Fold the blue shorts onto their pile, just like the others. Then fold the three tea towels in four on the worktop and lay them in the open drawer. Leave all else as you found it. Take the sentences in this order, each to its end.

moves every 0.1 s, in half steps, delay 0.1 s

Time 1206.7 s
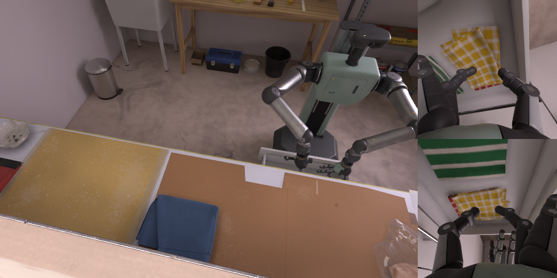C553 R641841448519598493521503598028t500476645i523602630m500522647r477603629e586742509 L694851441495600493581500442040t500529645i523399630m500472646r477397629e765750457

R498494513502500501500 L501506516505472496500
R498496513502500501500 L500506515505474496500
R499498511502500501500 L502506514506476498500
R501498510502500501500 L501506512504478499500
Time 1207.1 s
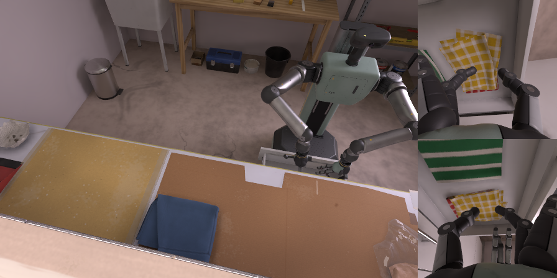C553 R640841451518598494522502598028t500476645i523602630m500522647r477603629e586742510 L694852445499600497592500462040t500529645i523399630m500472646r477397629e763753457

R500496508502500501500 L501506510504480499500
R500496506 L500504508502484499500
R502498506501500502500 L500504506502486499500e494502500
Re505500496 L500504506502490499500
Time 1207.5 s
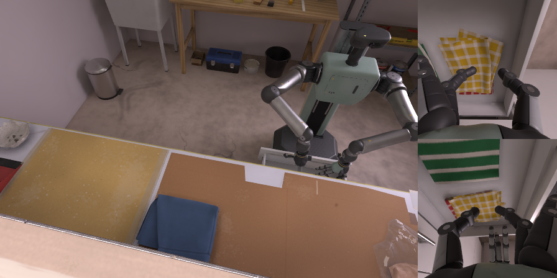C553 R640840452517598496522501598028t500476645i523602630m500522647r477603629e586742510 L694854447499600499597500475040t500529645i523399630m500472646r477397629e762755457

L501502504502492499500e489492499
hold
hold
hold
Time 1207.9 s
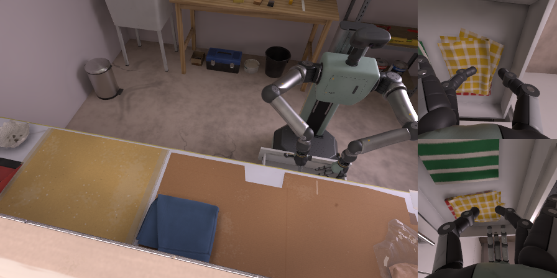C553 R640840453517598496522501598028t500476645i523602630m500522647r477603629e586741510 L694854447500600500598500478040t500529645i523399630m500472646r477397629e761753457

hold
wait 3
R502496501
hold
hold
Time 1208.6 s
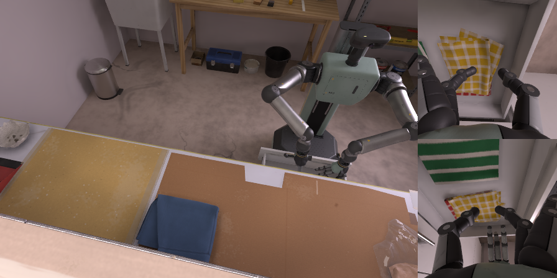C553 R641840453517598496522501598028t500476645i523602630m500522647r477603629e586741510 L694854447500600500598500478040t500529645i523399630m500472646r477397629e761753457

hold
L494504508502500501500
L486510515507500504500
L475518520512500507500
L467526524517502508500
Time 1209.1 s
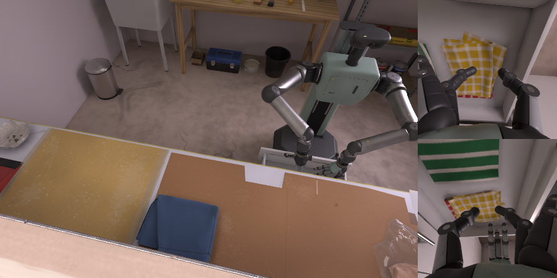C553 R641840453517598496522501598028t500476645i523602630m500522647r477603629e586741510 L691857450497600506598504478040t500529645i523399630m500472646r477397629e760756457

L466532527517502509500
L467534529518502511500
L470536525518500511500
L472538525517500508500
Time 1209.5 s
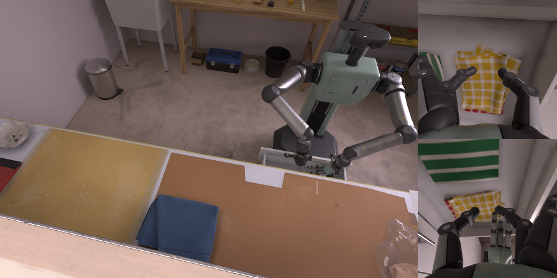C553 R641840453517598496522501598028t500476645i523602630m500522647r477603629e586741510 L684863455491598518597513478040t500529645i523399630m500472646r477397629e757762458

L472542527510502505500
L474542524
L478546523
L480548523
